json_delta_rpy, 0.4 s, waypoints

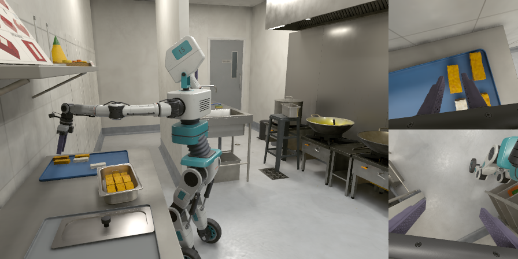R 233 -451 423, 0 0 -100, 0 100 0, 128. L 609 575 83, 23 16 -96, 58 -82 0, 41. Base. Camera -719 1567 555, 41 -88 -23, -91 -42 -1

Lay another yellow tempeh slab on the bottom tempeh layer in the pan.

{"right": {"position": {"x": 0.1, "y": -0.2, "z": -0.1}}, "left": {"position": {"x": 0.8, "y": 0.3, "z": -49.4}, "rotation": {"roll": 0.0, "pitch": 0.0, "yaw": -0.1}}, "base": {"forward": 0.1, "left": 0.0, "turn_left": 0.0}}
